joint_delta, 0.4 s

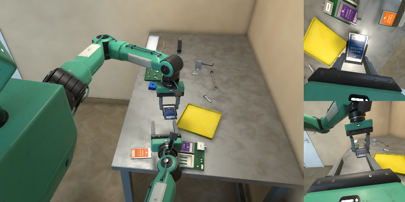R joints 53 -5 -82 84 -54 22 -74, 384 375 133, -27 96 -2, 96 27 0, 74. L joints -35 79 37 124 85 -96 133, 386 494 122, 0 -2 -100, -96 -27 1, 59. Torso joints 615. Camera 484 -271 828, -17 73 -66, 98 22 -1

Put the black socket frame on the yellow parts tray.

R519561508563505505524500 L492638414357557641439490
